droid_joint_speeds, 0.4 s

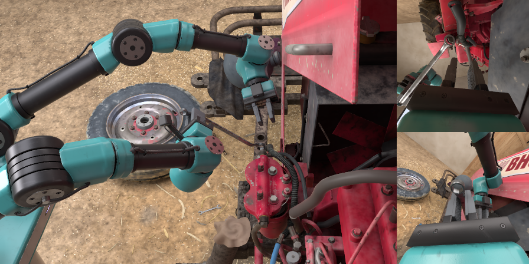R joints -26 57 75 85 61 7, 601 267 1053, -11 99 -5, 65 11 76, 12. L joints 20 56 48 53 80 -126, 780 370 956, 29 -90 -33, 94 20 29, 25. Camera 836 -598 1972, -18 65 -74, 98 17 -9

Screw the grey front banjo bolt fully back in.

[-0.06, 0.04, -0.31, -0.68, 0.16, 0.59, 1.00, 0.00, 0.00, 0.00, 0.00, 0.00, 0.00, 0.73]
